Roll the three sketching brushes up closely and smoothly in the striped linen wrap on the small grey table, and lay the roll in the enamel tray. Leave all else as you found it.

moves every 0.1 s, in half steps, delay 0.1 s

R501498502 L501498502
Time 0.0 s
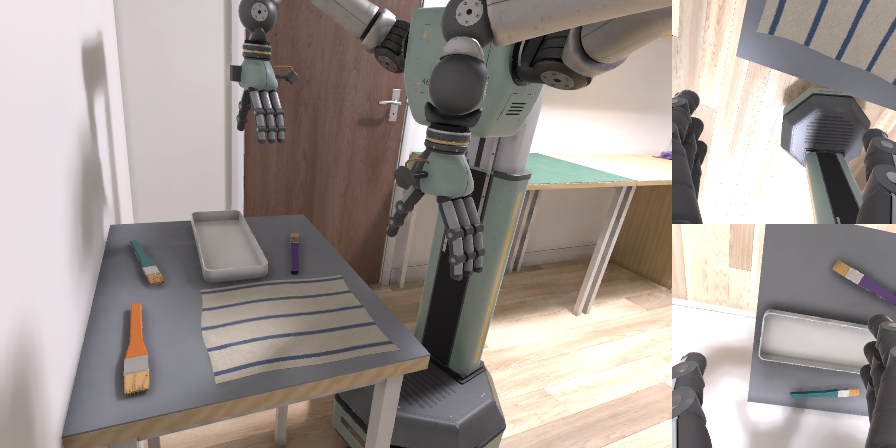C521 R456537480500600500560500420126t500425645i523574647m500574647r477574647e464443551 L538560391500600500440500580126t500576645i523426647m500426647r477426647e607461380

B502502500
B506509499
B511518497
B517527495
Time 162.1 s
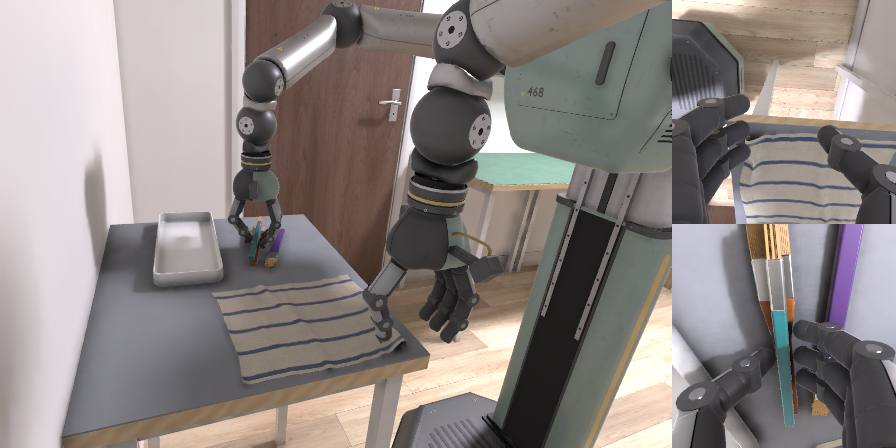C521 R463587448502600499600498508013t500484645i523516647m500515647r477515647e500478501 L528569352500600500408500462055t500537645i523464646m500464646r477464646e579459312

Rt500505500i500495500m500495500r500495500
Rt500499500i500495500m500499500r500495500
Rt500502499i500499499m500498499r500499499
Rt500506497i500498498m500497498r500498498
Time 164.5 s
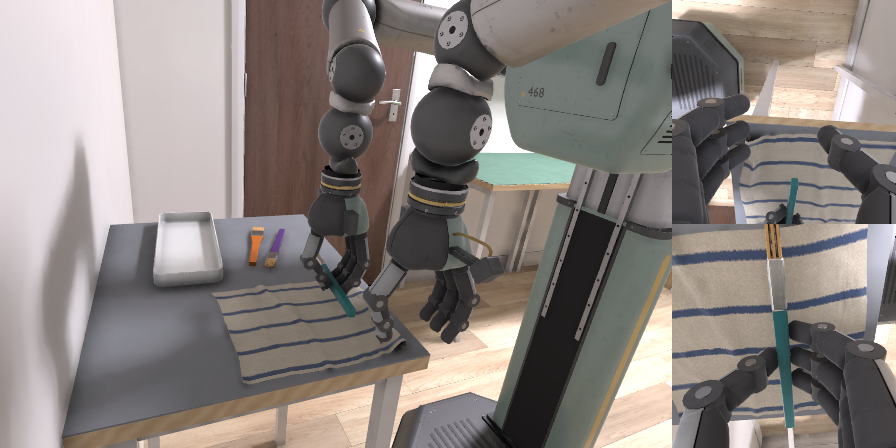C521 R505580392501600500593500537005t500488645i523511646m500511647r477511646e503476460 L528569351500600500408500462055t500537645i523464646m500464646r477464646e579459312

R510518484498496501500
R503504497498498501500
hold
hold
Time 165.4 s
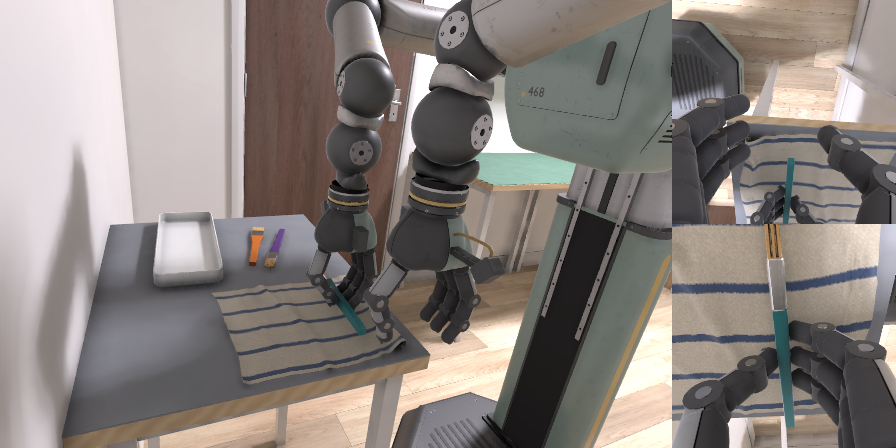C521 R506584389500600499592500540005t500488645i523511646m500511647r477511646e505478455 L528569351500600500408500462055t500537645i523464646m500464646r477464646e579459312

hold
R503514501
R503528501
R503528501
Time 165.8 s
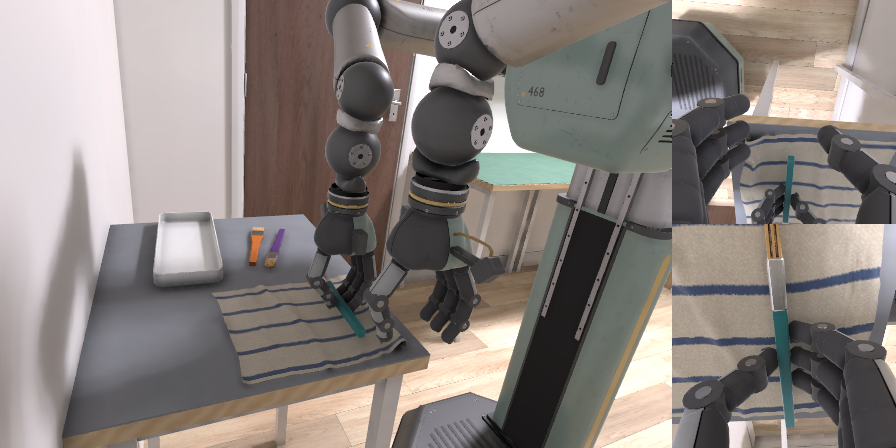C521 R506586389500600500592500540005t500488645i523511646m500511647r477511646e505479455 L528569351500600500408500462055t500537645i523464646m500464646r477464646e579459312

R500518500t500507497i500496498m500496498r500497499
R501508502t500502500i500499500m500498500r500499500
R501498502t500499500i500501500m500501500r500501500
R500492500
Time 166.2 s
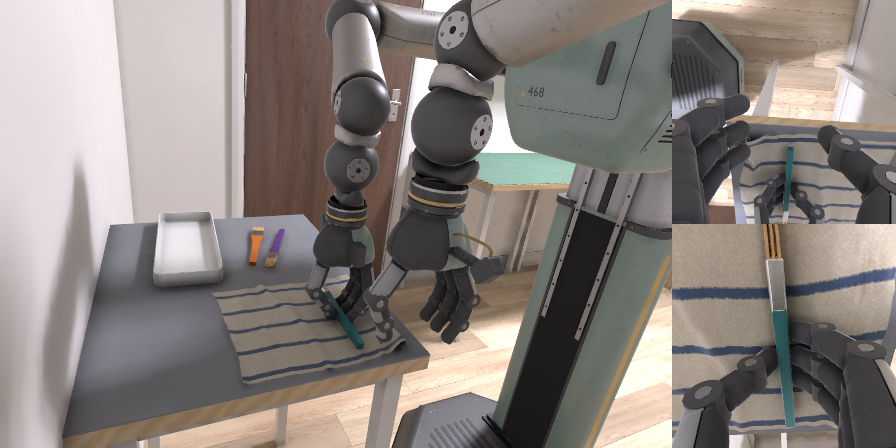C521 R506589388500600500591500540007t500487645i523512647m500512647r477512647e505482454 L528569351500600500408500462055t500537645i523464646m500464646r477464646e579459312

R496488499i500501500m500501500r500501500
R491490499t500499500i500501500m500501500r500501500
R486492496t500497500i500503500m500503500r500503500
R484494495t500492500i500506500m500507500r500507500
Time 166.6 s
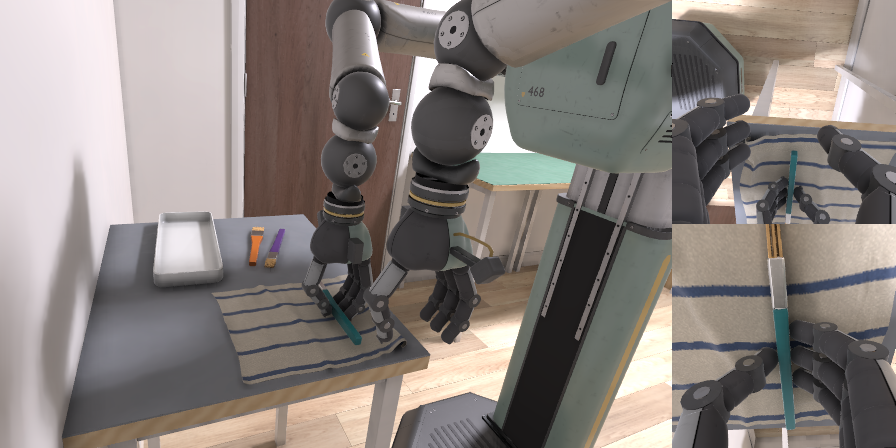C521 R505588388500600499591500540010t500486645i523513647m500513647r477513647e505481453 L528569351500600500408500462055t500537645i523464646m500464646r477464646e579459312

R484496495t500490500i500509500m500510500r500510500
R486496496t500491500i500508500
R488496495i500506500
R491492497
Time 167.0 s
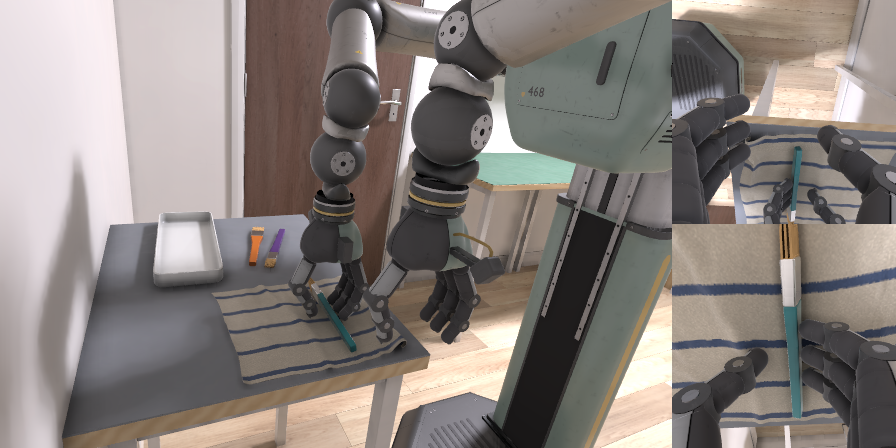C521 R501587386500600500592500540028t500477645i523522647m500522647r477522647e506480452 L528569351500600500408500462055t500537645i523464646m500464646r477464646e579459312

R496486499t500499500i500501500
R505478503t500498500i500501500m500502500r500502500
R511472507i500501500
R508480506r500501500
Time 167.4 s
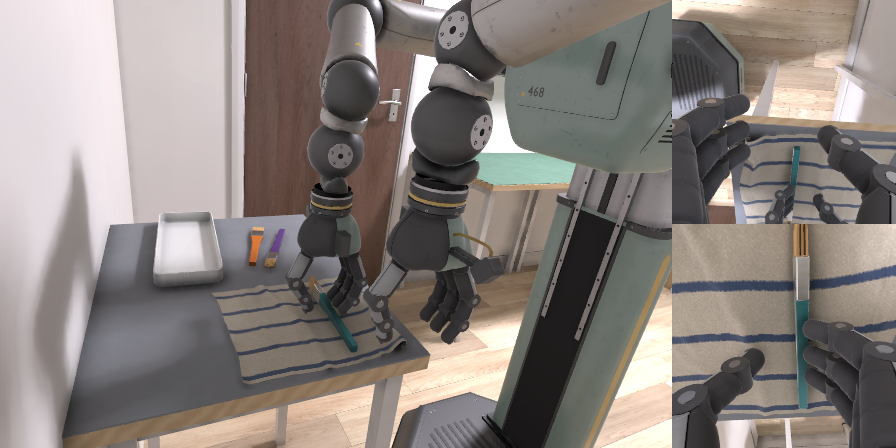C521 R501584386500600499591500540032t500474645i523524647m500524647r477524647e506479452 L528569351500600500408500462055t500537645i523464646m500464646r477464646e579459312

hold
hold
hold
R504500505t500501500i500499500m500499500r500499500
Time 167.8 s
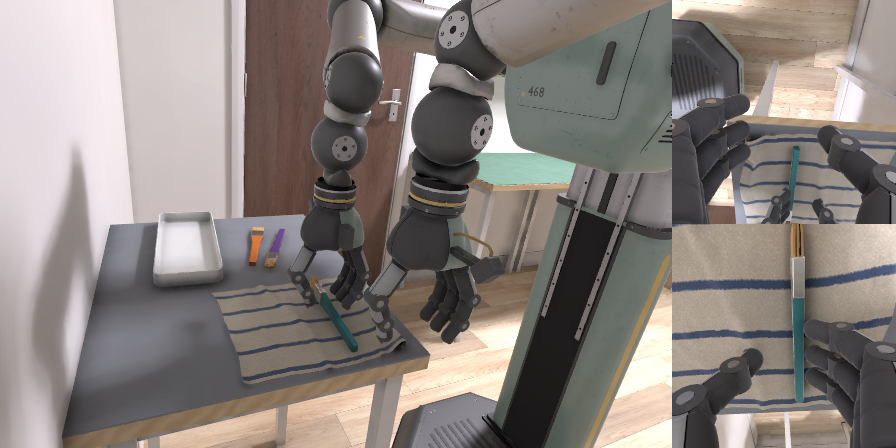C521 R501582386500600499591500540034t500473645i523525647m500525647r477525647e506478453 L528569351500600500408500462055t500537645i523464646m500464646r477464646e579459312

R509506514
R513516521
R514524519
R509524510
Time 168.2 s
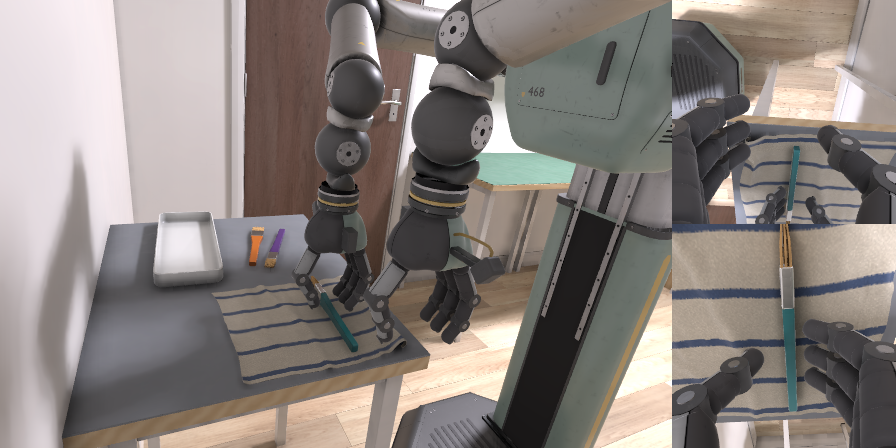C521 R503585389500600500592500540032t500474645i523524647m500524647r477524647e505479455 L528569351500600500408500462055t500537645i523464646m500464646r477464646e579459312

R508518506
R510512505
R515506508
R518500509
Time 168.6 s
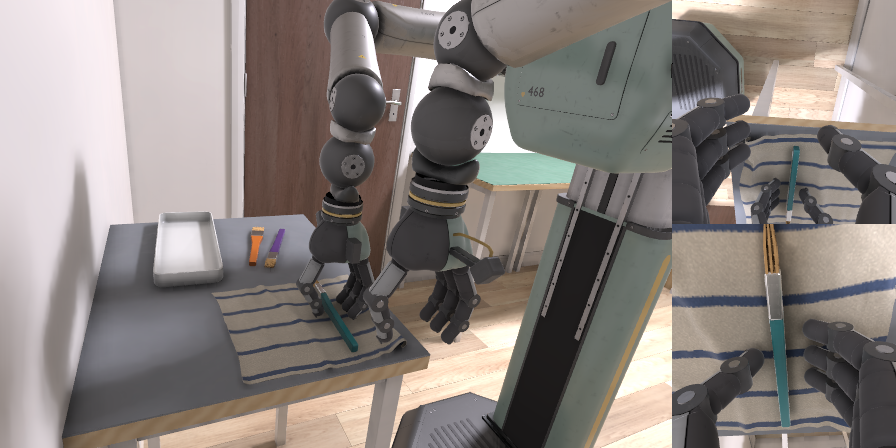C521 R505589390500600500591500540032t500474645i523524647m500524647r477524647e505481455 L528569351500600500408500462055t500537645i523464646m500464646r477464646e579459312

R518498509
R513498509
R503498503
R491498497
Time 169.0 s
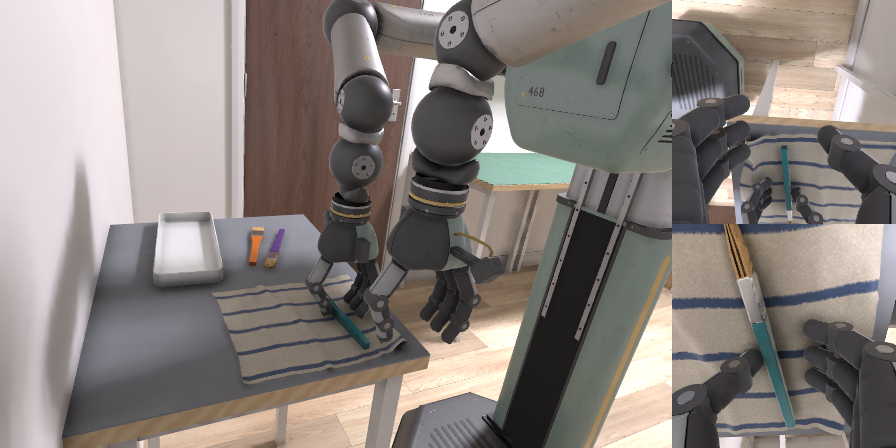C521 R508589391500600499592500540032t500474645i523524647m500524647r477524647e504482456 L528569351500600500408500462055t500537645i523464646m500464646r477464646e579459312

R483500493
R481500491
R484498495
R489496497
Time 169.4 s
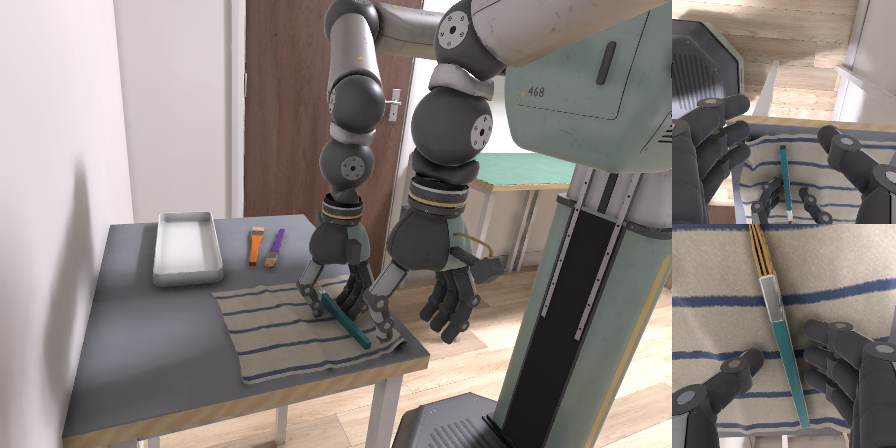C521 R504589389500600500592500540032t500474645i523524647m500524647r477524647e505482455 L528569351500600500408500462055t500537645i523464646m500464646r477464646e579459312

R489492497
R486488496
R486484494
R486484494
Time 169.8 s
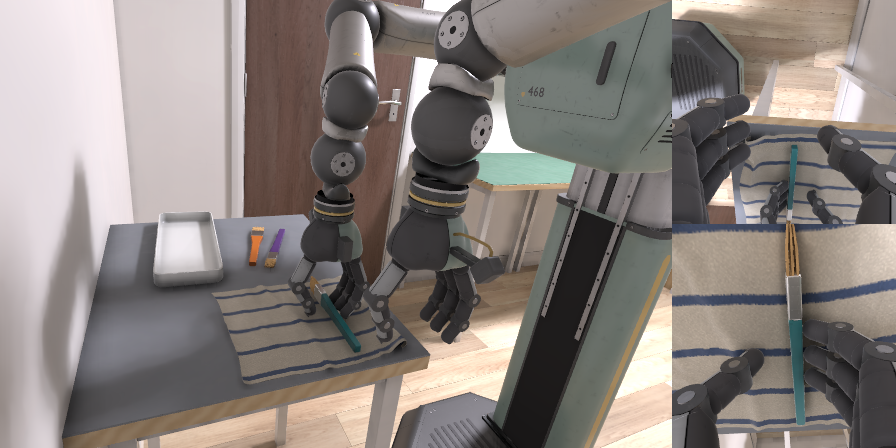C521 R501587388500600500592500540032t500474645i523524647m500524647r477524647e505481454 L528569351500600500408500462055t500537645i523464646m500464646r477464646e579459312

R488482495
R493480498
R506476505
R513476509e499480504
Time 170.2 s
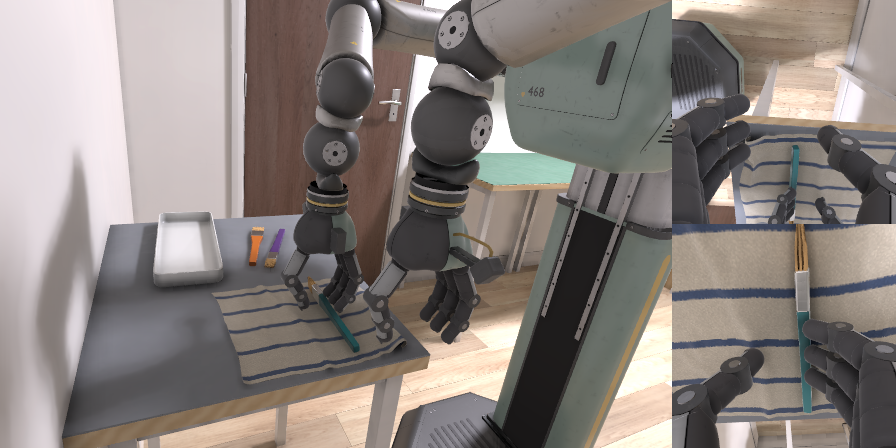C521 R499584387500600499591500540032t500474645i523524647m500524647r477524647e505479453 L528569351500600500408500462055t500537645i523464646m500464646r477464646e579459312

R511484507
hold
hold
hold
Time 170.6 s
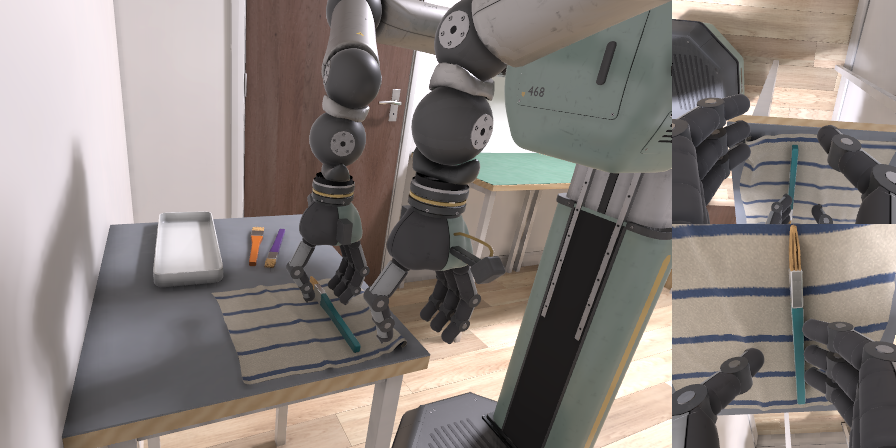C521 R501581388500600499592500540032t500474645i523524647m500524647r477524647e505476455 L528569351500600500408500462055t500537645i523464646m500464646r477464646e579459312

R493486517500504500500
R482474535500508500500
R464476559500510500500
R453488577500510500500t500499500i500501500m500501500r500501500
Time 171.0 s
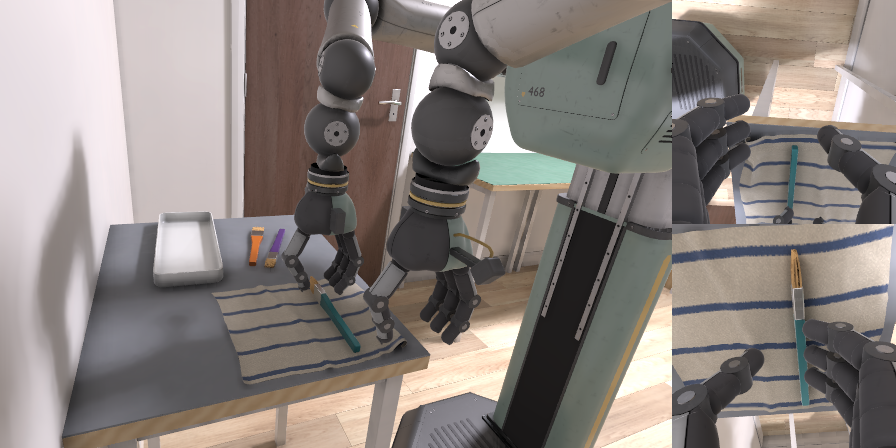C521 R498578393500600500593500537032t500474645i523524647m500524647r477524647e504474458 L528569351500600500408500462055t500537645i523464646m500464646r477464646e579459312

R446496584500510500500
R444498584500510500500
R445500586502510499500
R447498586502510499500
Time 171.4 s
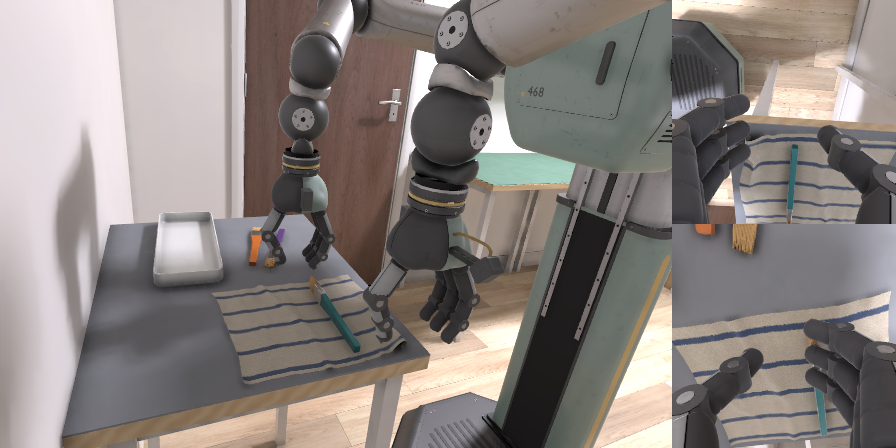C521 R486577411500600500596500529034t500474645i523525647m500525647r477525647e500473474 L528569351500600500408500462055t500537645i523464646m500464646r477464646e579459312

R446498584500510500500e497492559
R446500584500510500500
R447498586500510500500
R446500584500508500500
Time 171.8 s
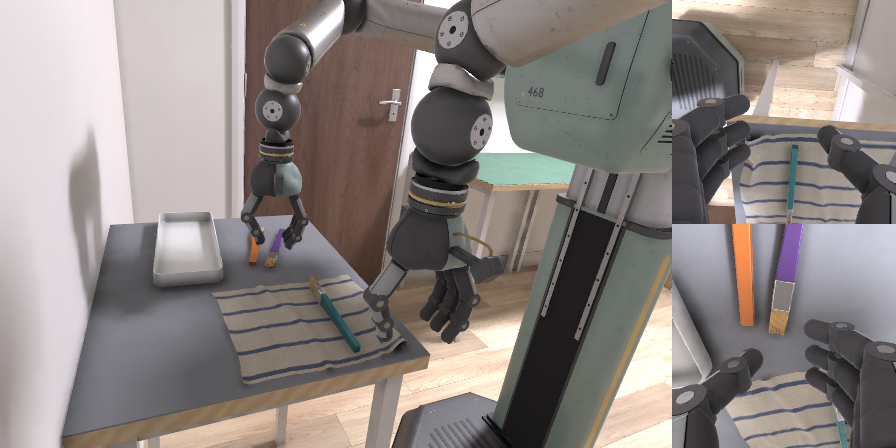C521 R474577429501600500597499522034t500473645i523525647m500525647r477525647e500472488 L528569351500600500408500462055t500537645i523464646m500464646r477464646e579459312

R448504581500510500500
R453512577502510499500
R465526557502510499500
R482534529500508500500
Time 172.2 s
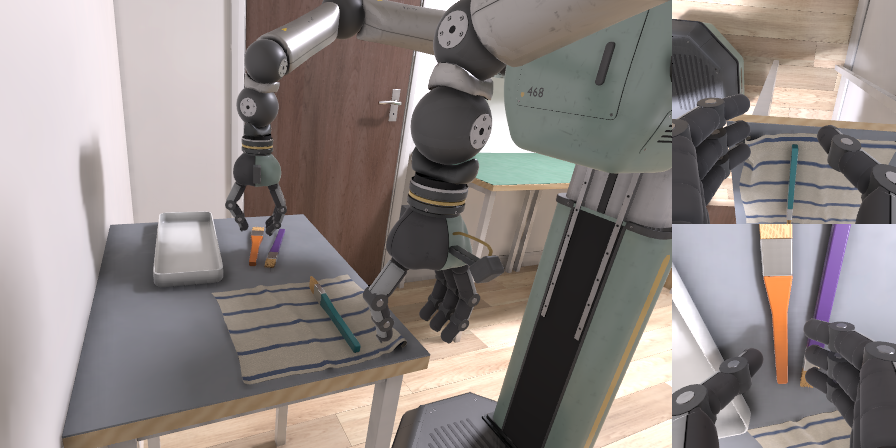C521 R463579446501600500599499515034t500473645i523525647m500525647r477525647e500473500 L528569352500600500408500462055t500537645i523464646m500464646r477464646e579459312

R495524510500506500500
R501508502
R502498499
hold
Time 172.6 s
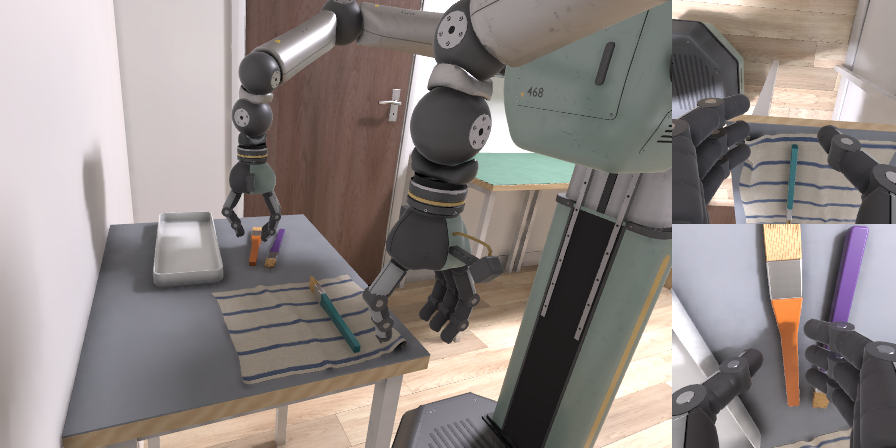C521 R461584449502600500599498512034t500473645i523525647m500525647r477525647e500476501 L528569351500600500408500462055t500537645i523464646m500464646r477464646e579459312

hold
hold
R502498499
R501498497
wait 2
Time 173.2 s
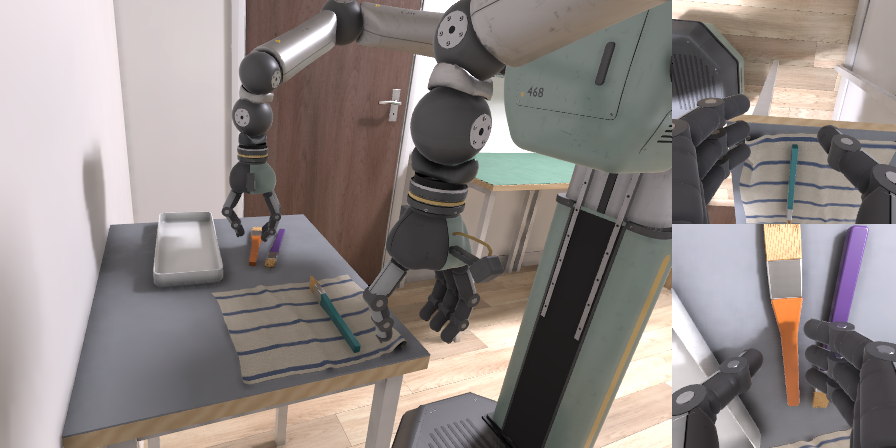C521 R461584448502600500599498512034t500473645i523525647m500525647r477525647e500476500 L528569352500600500408500462055t500537645i523464646m500464646r477464646e579459312

hold
R507510502t500501500i500499500m500498500
R509520503t500505499i500498500m500497499r500498500
R508524504t500502500
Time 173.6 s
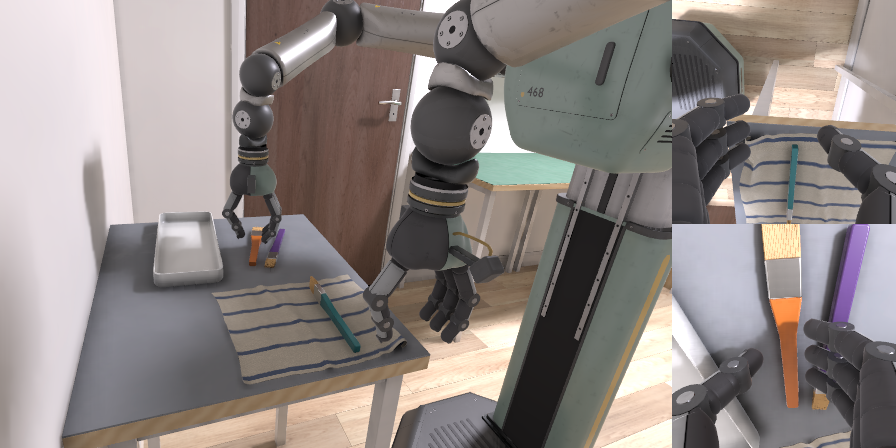C521 R462585449502600500599498512033t500474645i523524647m500524647r477525647e500477500 L528569352500600500408500462055t500537645i523464646m500464646r477464646e579459312

R506524500t500502500
R504518501r500499500
R503510501
R503504501
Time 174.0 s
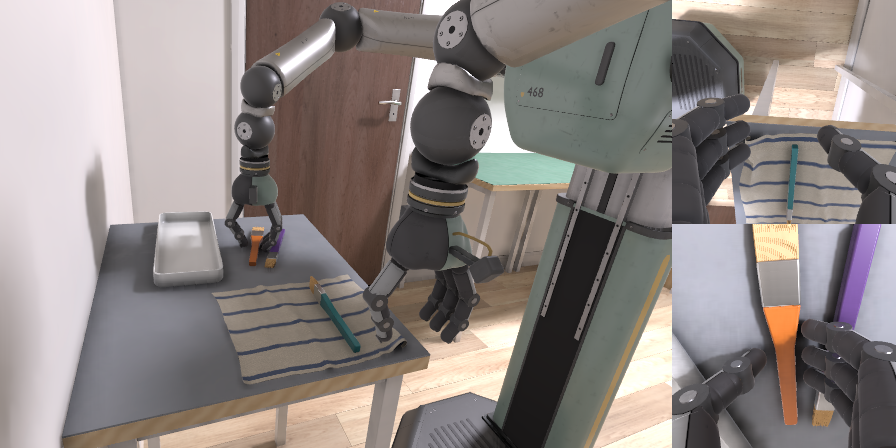C521 R462590449502600500599498512028t500477645i523523647m500522646r477523647e500480500 L528569352500600500408500462055t500537645i523464646m500464646r477464646e579459312

Rt500499500
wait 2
R503488501
R501474502500502500500t500498501e501484496
R500466500
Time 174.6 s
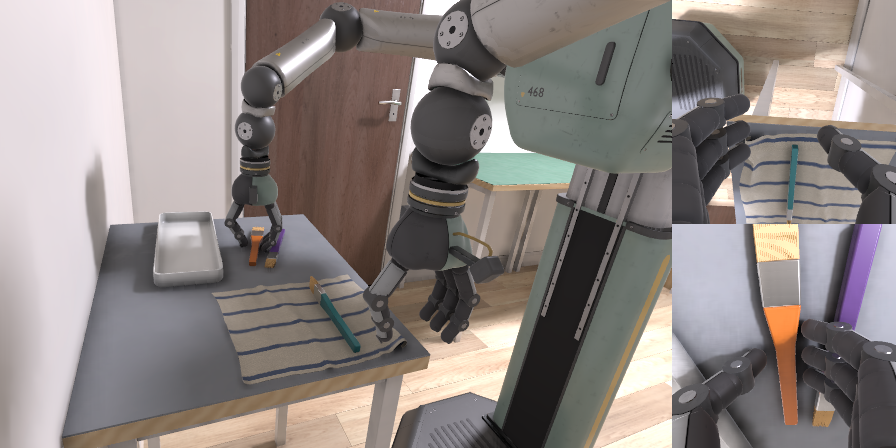C521 R462589449502600500599498512028t500476645i523523647m500522646r477523647e500480500 L528569351500600500408500462055t500537645i523464646m500464646r477464646e579459312

R500466500t500499500
R502480499
R502492499t500501500
hold
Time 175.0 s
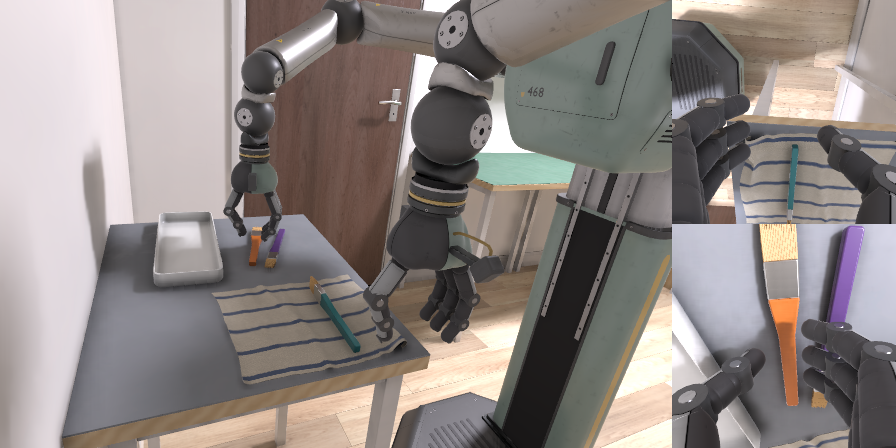C521 R462584449501600500599499511029t500475645i523523647m500522646r477523647e500476501 L528569352500600500408500462055t500537645i523464646m500464646r477464646e579459312

hold
R503510501
R505522503
R505526503
R503522501
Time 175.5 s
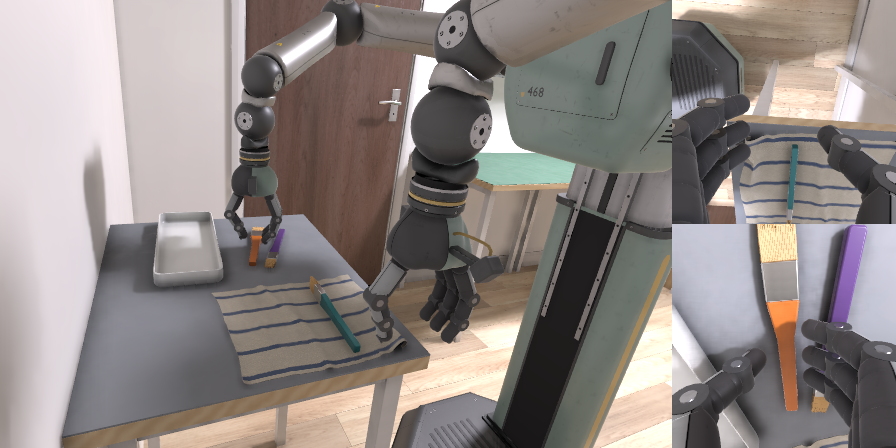C521 R462586449501600500599499511029t500476645i523523647m500522646r477523647e500477501 L528569352500600500408500462055t500537645i523464646m500464646r477464646e579459312

R502516499500498500500
R502510499
hold
Rt500499500
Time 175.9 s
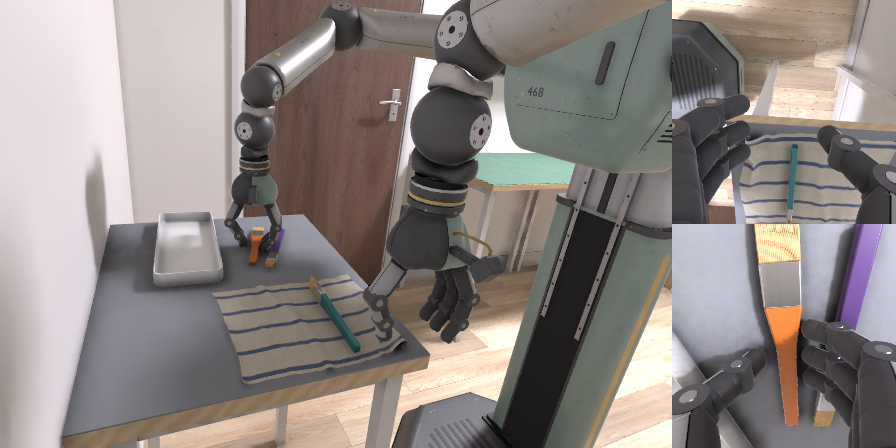C521 R462590449501600500599499512028t500477645i523523647m500522646r477523647e500479500 L528569352500600500408500462055t500537645i523464646m500464646r477464646e579459312

R503502501
hold
R503500501
R503488501
R501474502500502500500
R500464500
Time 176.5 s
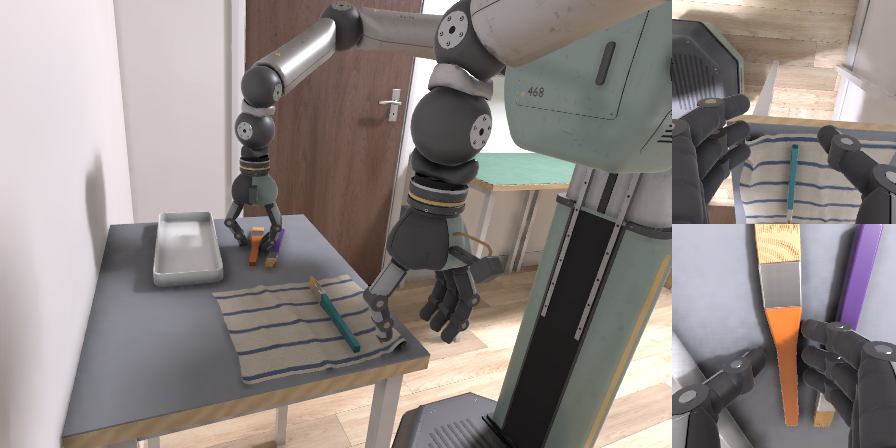C521 R462589449501600500599499512028t500476645i523523647m500522646r477523647e500479500 L528569351500600500408500462055t500537645i523464646m500464646r477464646e579459312

R500468500
R500480500
hold
hold
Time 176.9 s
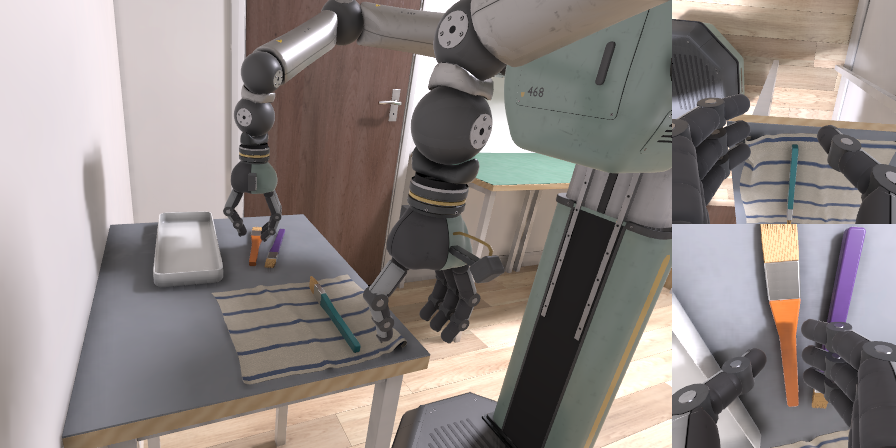C521 R462584449501600500599499511029t500476645i523523647m500522646r477523647e500476501 L528569352500600500408500462055t500537645i523464646m500464646r477464646e579459312

hold
hold
hold
R506510500
R509522501
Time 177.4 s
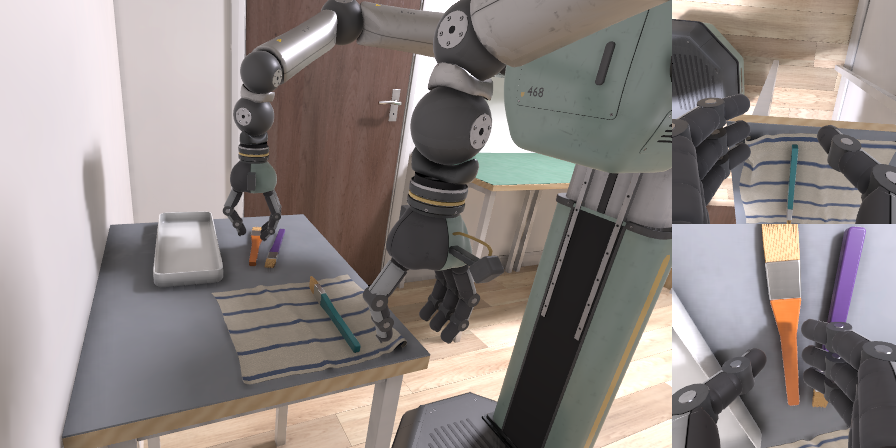C521 R461583449501600500599499511029t500476645i523523647m500522646r477523647e500476501 L528569352500600500408500462055t500537645i523464646m500464646r477464646e579459312

R507526502
R504522501
R503516501
R502510499
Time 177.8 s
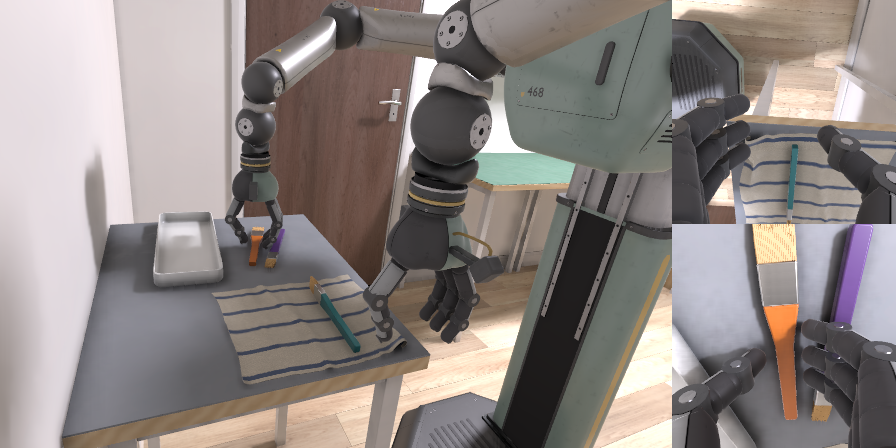C521 R462589449501600500599499511029t500476645i523523647m500522646r477523647e500479501 L528569352500600500408500462055t500537645i523464646m500464646r477464646e579459312

R502504499
hold
hold
R502488499
R500474500
